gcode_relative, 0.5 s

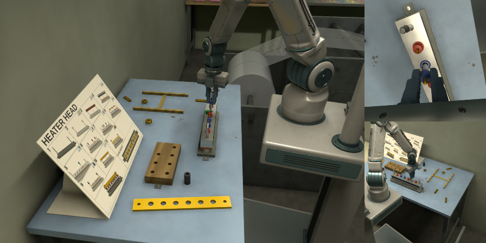R 393 -28 120, 1 0 -100, -100 8 -1, 14. Base. Camera 162 1023 702, 27 -80 -54, -95 -32 -1

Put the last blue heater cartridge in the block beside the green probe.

G91 G1 X0.5 Y1.2 Z-8.5 A0.0 B0.7 C0.0 S0.1
